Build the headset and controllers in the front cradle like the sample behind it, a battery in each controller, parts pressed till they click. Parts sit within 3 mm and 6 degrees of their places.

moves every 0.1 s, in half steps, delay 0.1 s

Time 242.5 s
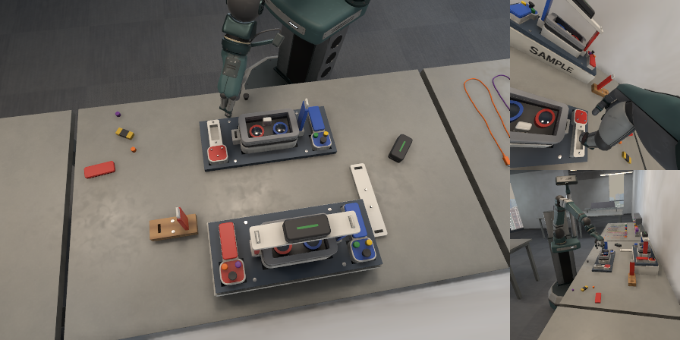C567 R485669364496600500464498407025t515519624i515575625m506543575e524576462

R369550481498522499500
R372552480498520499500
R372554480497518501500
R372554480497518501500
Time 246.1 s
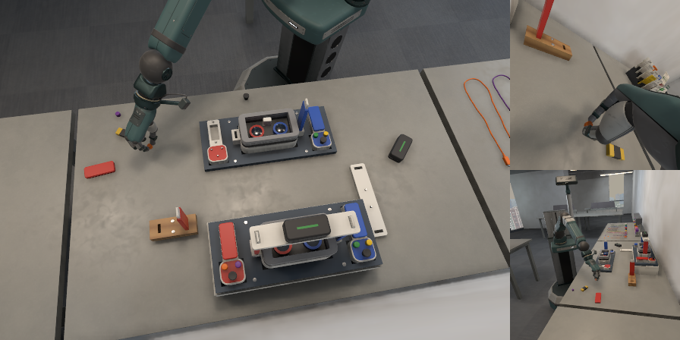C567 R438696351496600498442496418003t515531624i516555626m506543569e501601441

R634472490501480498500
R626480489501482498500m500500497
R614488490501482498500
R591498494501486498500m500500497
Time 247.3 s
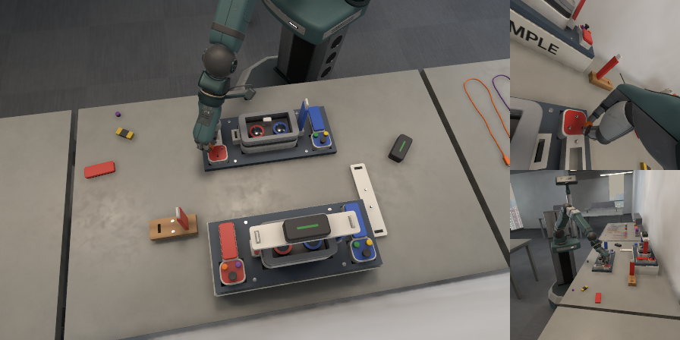C567 R475692348498600498459497409004t515531624i516555626m507545563e516591443

R500508500
R500508500
R498508499
R498506499
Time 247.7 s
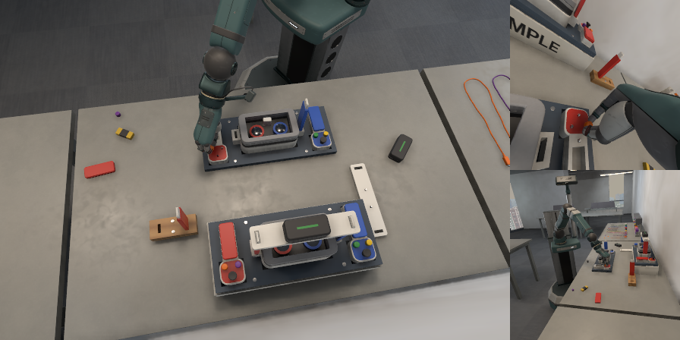C567 R476694348498600498459497409004t515531624i516555626m507545563e515591442

R499506502
hold
R500502500
hold
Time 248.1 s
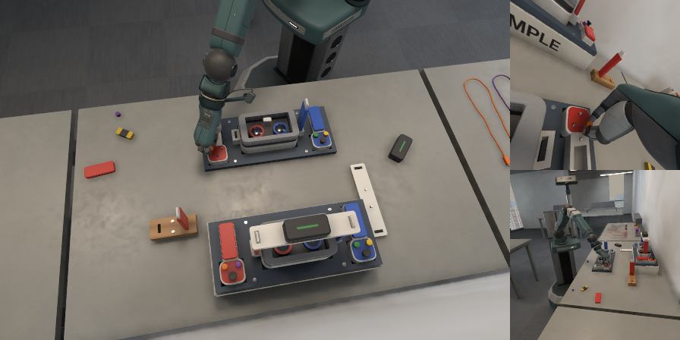C567 R475695348498600498459497409004t515531624i516555626m507545563e515592442

hold
R500500500t500506498i501494498
R500498500t500502499i500498499
Rt500499500i500501500
R500496500t500497500i499503500
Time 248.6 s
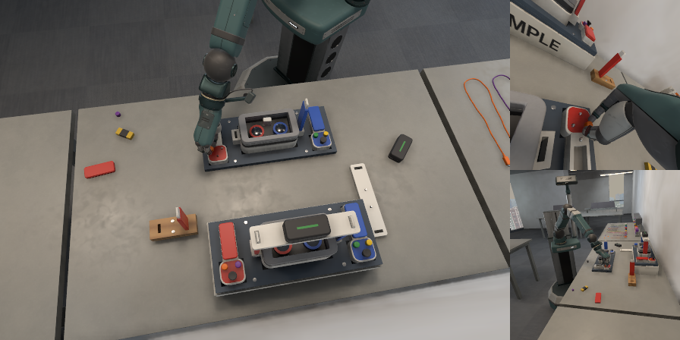C567 R475695348498600498459497409005t515530624i516555626m507545563e515592442

R500486500t500495500i499505500
R500476500t500494500i499511499m500500502
R500480500t500498500i499508500m500499507
Rt500502500m500499505
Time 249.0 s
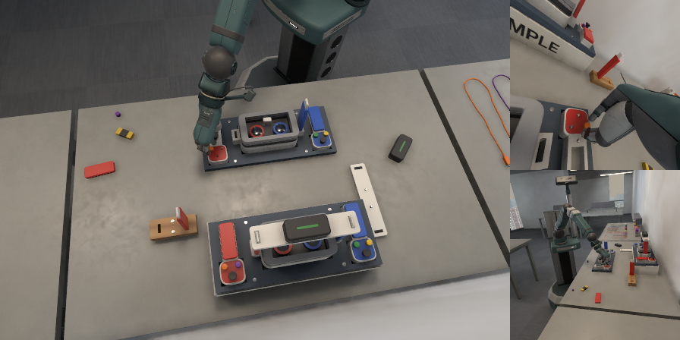C567 R475692348498600497459497409014t515525624i515563625m507545564e516590443

hold
Rm500499504
R500500504t500495500i500505500
R505500515507500499500t500490500i500510500
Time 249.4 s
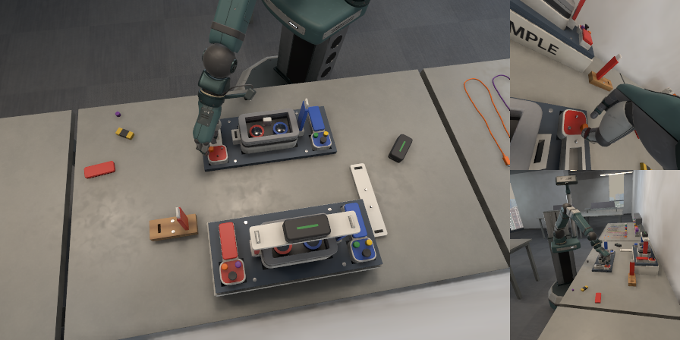C567 R475692348498600498459497409012t515527624i515566626m507543570e516590443

R510498523513498495500m499500502
R513498527513498495500
R512498524513500495500m500501502
R508500518
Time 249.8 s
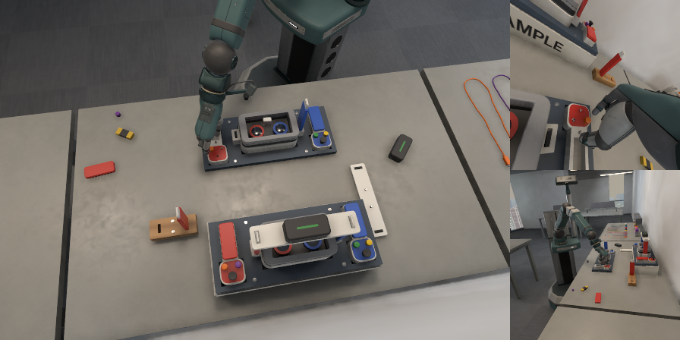C567 R478691354501600507460507409026t515518624i515576626m506543573e517589445

R504502510505500498500m500501501
R502506505
R501514503
R500528504
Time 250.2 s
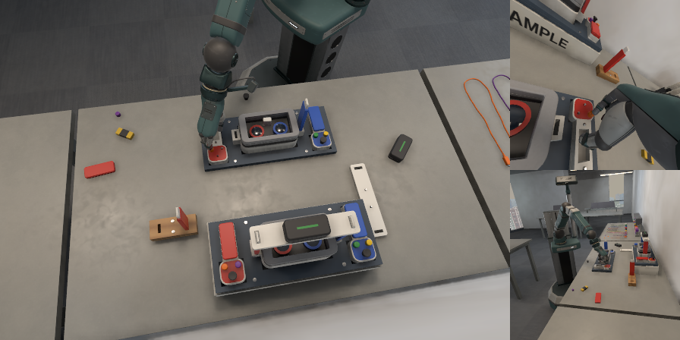C567 R479692355502600509460509409027t515517624i515576626m506544574e517588445

R503546510
R504554512i500501500
R504558512
R503542510i501502501
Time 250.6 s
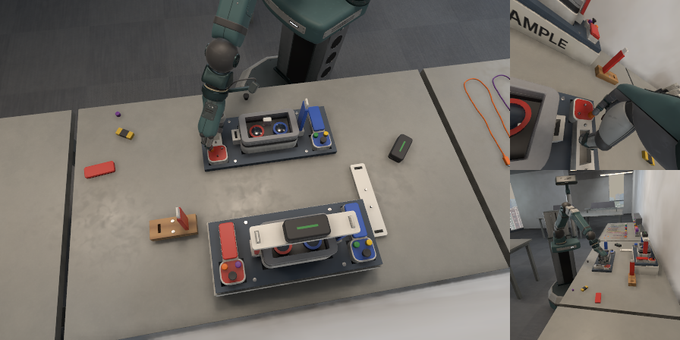C567 R479693355500600504460504409027t515517624i514575624m506544574e516588445

R501522507i501503502
R498504504
R497492501i501502502
R498490499i501502502
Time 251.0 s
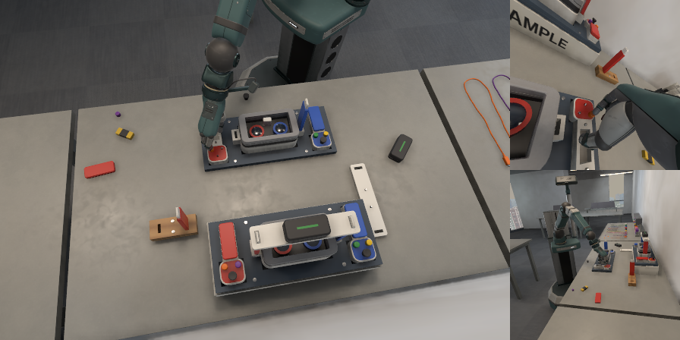C567 R479692355501600507460507409027t515517624i515576625m506544574e517588446

hold
Ri500499500
hold
R499500497t500506500i499490499
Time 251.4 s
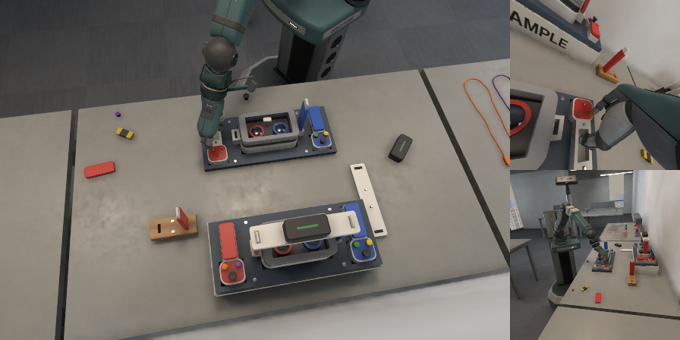C567 R479691355502600509460509409028t515517624i516577626m506544574e517588446

R495504487495500502500t500511500i499493499
R490508477489500506500i500493499
R488508471484500507500t500504500i500494500
R489508474484500507500t500499500i500499500
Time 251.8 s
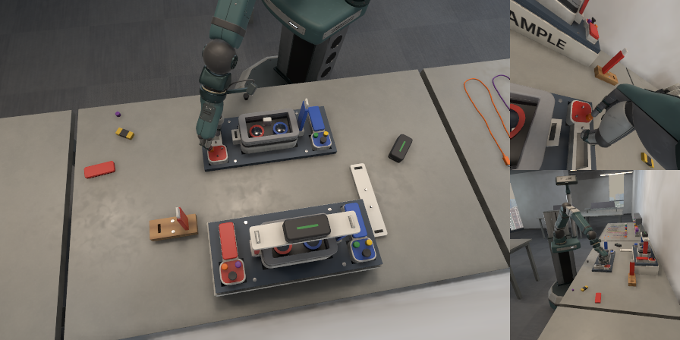C567 R477693351499600502460502408014t515527624i515569625m506544574e516590444

R492510484t501509498i501489498m500500499
R496512494497500503500t500502500i500498500m500500501
R500512500t501509498i501490498m500500499
R502510501t500498500i500501500m500500501
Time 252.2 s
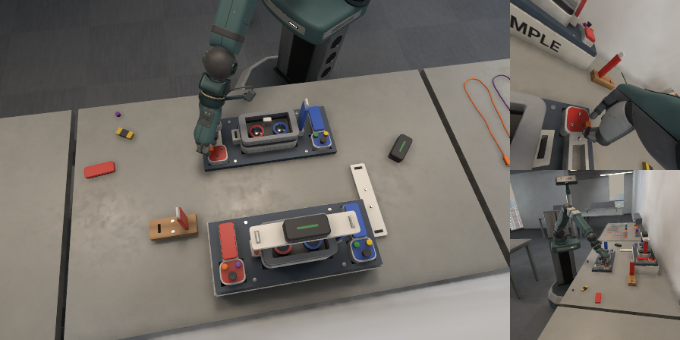C567 R475695349497600498460497408007t515531624i516563625m506543574e515591442

R500506500500500500500t500497501i500503501
Ri499505501
hold
hold
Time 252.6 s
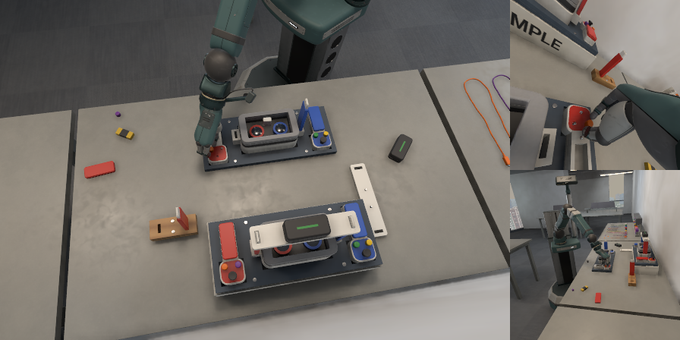C567 R476696349497600498460497408010t515529624i515565625m506544575e515592442

R500502500t500505500i500496500
hold
R500504500t500506500i500496500
R500504500t500501500i500495500
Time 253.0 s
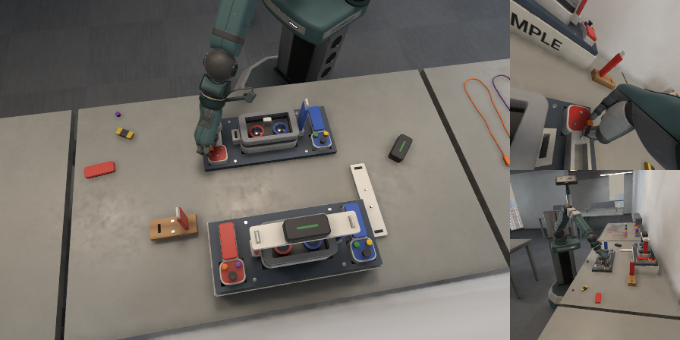C567 R476695349497600498460497408005t515532625i516561625m506544575e515592442

hold
Ri501495500
R500500500t500504499i500498499m500500499
R500496500t501509498i501495498m500500498
Rt501513496i501491496m500500497
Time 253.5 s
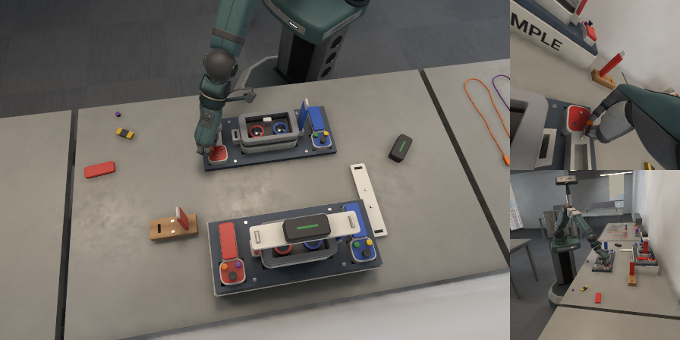C567 R476695349497600498460497408003t515533624i516558625m506544574e515591442

Rm500500497
Rm500500497
Rt501511497m500500497
Rt500508498i501493498
R500502500t500503499i500498499m500500501
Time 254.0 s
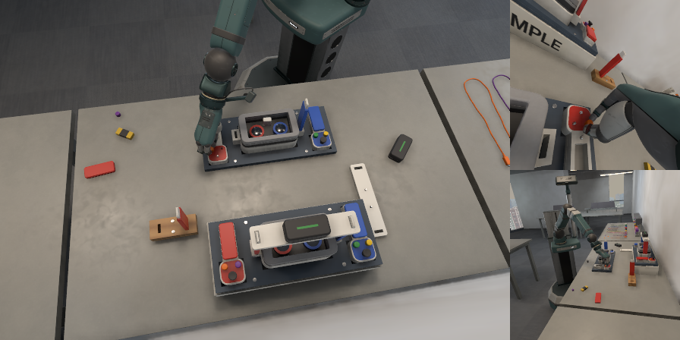C567 R476695349497600498460497408002t515534624i516558625m506544570e515591442

R500504500t500499500i500501500
R500504500t500497500i499503500
R500500500t500496500i499505500
R499488502i500504500
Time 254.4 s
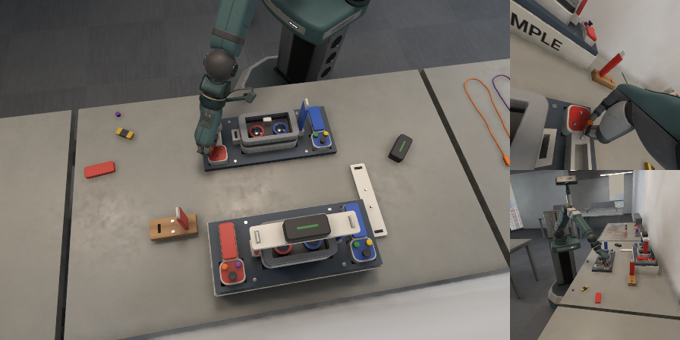C567 R476695349497600498460497408007t515531624i515561625m506544571e515592442

R499474502
R500478500i500502500m500500501
Rt500499500m500500502
Ri499502500
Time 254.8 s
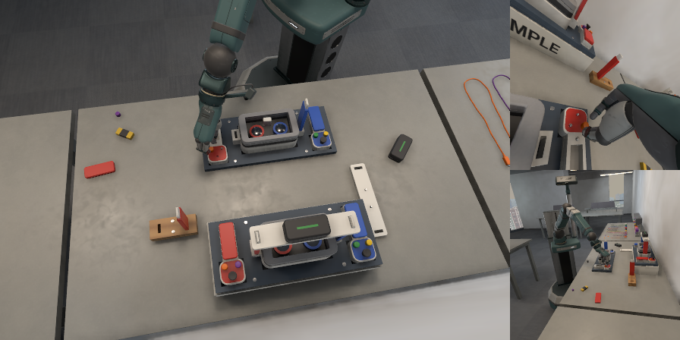C567 R476692349497600498460497408009t515529624i516564625m506544572e516590443

hold
R497496503t500494500i499507500m500500501
R486490507500502500500t500490500i500510500
R471484514500506500500
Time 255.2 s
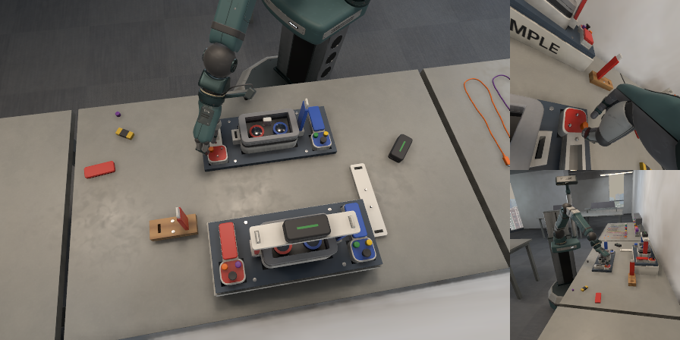C567 R474691349497600498460497409017t515524624i515570625m506544574e516590444

R447486524500510500500
R425490534500514500500
R405498543500518500500
R389502550500522500500
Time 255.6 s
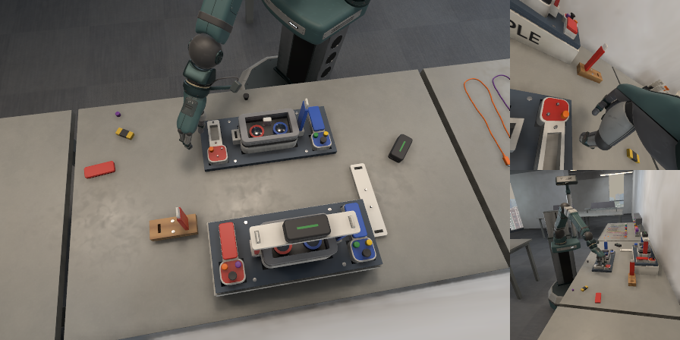C567 R460689356497600498451497413025t515519624i515574625m506544574e511589447

R383508554500522500500
R383508554500522500500
R383510554500522500500
R381512553499520502500
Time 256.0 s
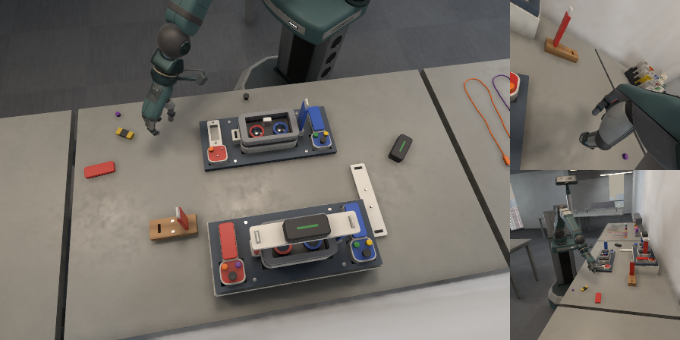C567 R436691366497600499437497422025t515519624i515574625m506544574e501593449

R380516555499520502500
R385518555500520500500
R395520550500518500500
R409520543499514502500
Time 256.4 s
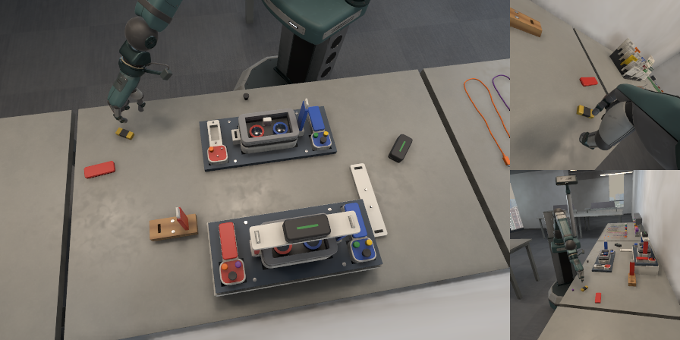C567 R413694377497600499427497432025t515519624i515574625m506544574e491600451

R430520534499510502500
R448520526499508502500
R472512515
hold
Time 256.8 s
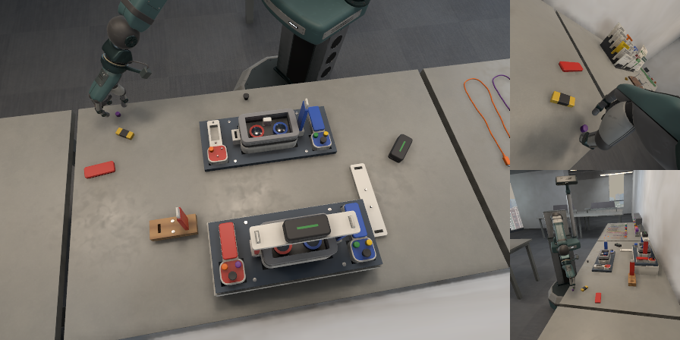C567 R402698382496600499423497436025t515519624i515574625m506544574e485605452

R497500501500500500500
R499500502
R499500502
hold
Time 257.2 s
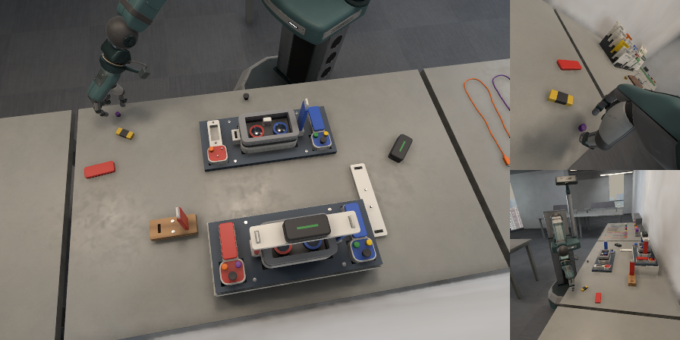C567 R402698382496600499423497437025t515519624i515574625m506544574e485605452

hold
R500500500503494503500
R501500498507490505500
R502500496508484507500
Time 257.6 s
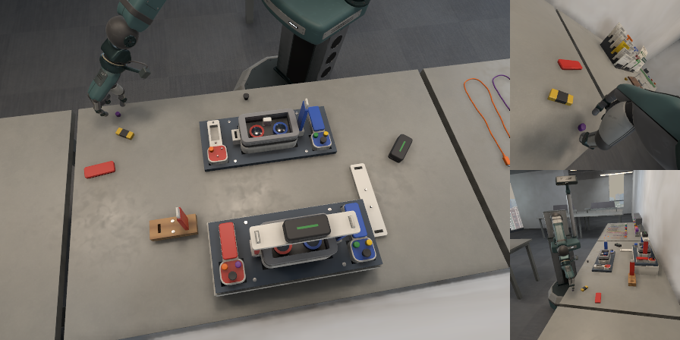C567 R402698382494600502426497433025t515519624i515574625m506544574e485605452

R503502499511482511500
R503502499509482510500
R503500499508486507500
R501500498505492504500
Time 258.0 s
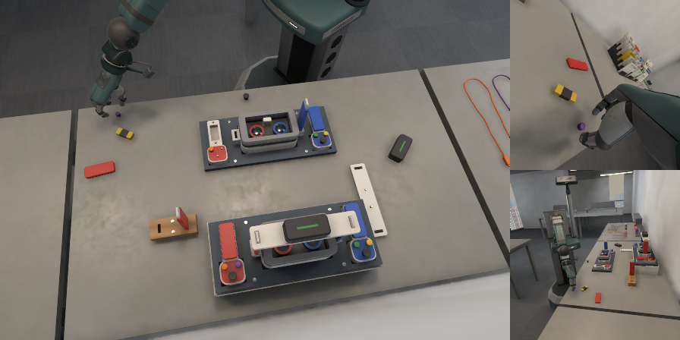C567 R402698382487599507434496425025t515519624i515574625m506544574e485605452

hold
hold
R500514500t500505500i500496500
R499528502
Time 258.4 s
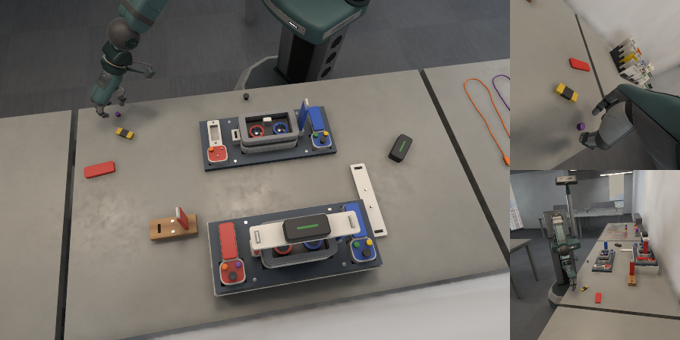C567 R402699382487599507435497424024t515520624i515574625m506544574e485605451

R499532502t500505500i500496500
R500524500t500504500i500496500
R502514501t500504500i500496500
R500506500t500504500i500496500
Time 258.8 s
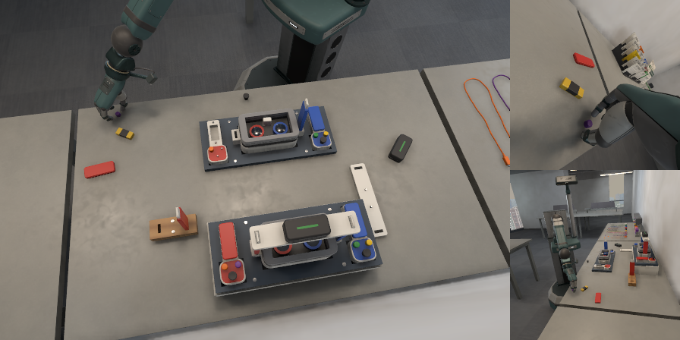C567 R402704382487599507435497424016t515525624i515568625m506544574e484608450

Rt501504500i500496500
Rt501505500i500496500
Ri500496500
Rt501505500i500496500
Rt500506500i500496500
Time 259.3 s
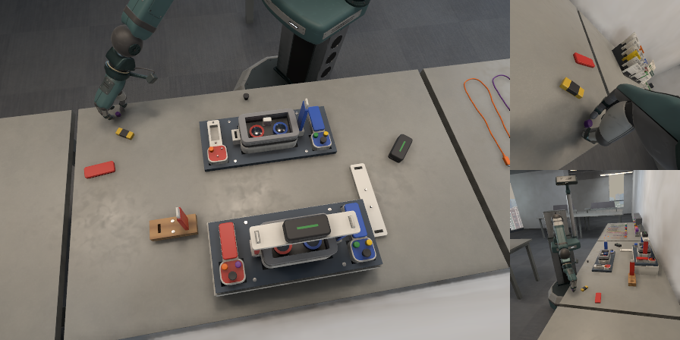C567 R402704382487599507435497424011t515528625i515564625m506544574e484608450

Ri500496500
Rt500506499i500496500
Rt501507499i501496500
Ri500495500
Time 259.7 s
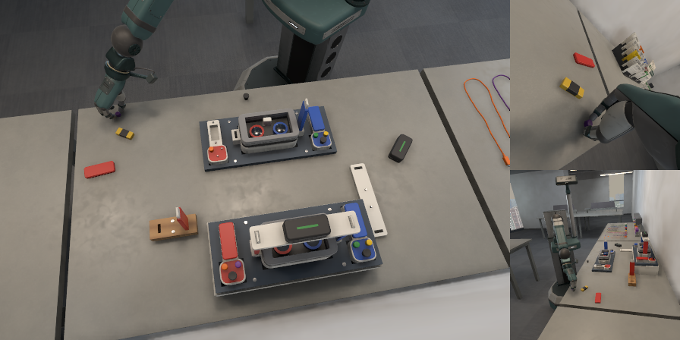C567 R402704382487599507435497424004t514532625i516559625m506544574e484608450

Rt501503499i500498499
Rt502506498i501494498m500500499
Rt502510497i502491496m500500497
Rt502511497i502491497
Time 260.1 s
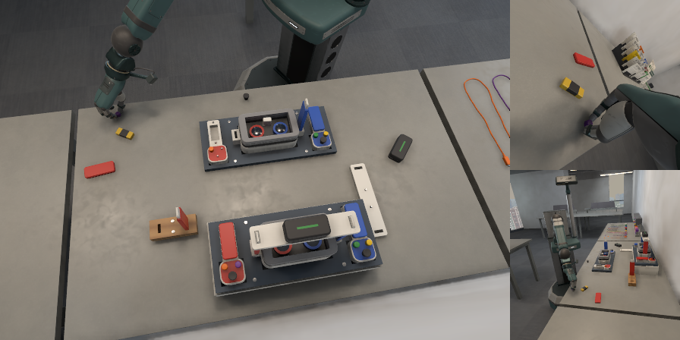C567 R402704382487599507435497424002t514533624i516558625m506544573e484608450

Rt502511497i501491497m500500497
Rm500500497
Rm500500497
R505500498500498500500t502510497m500500497
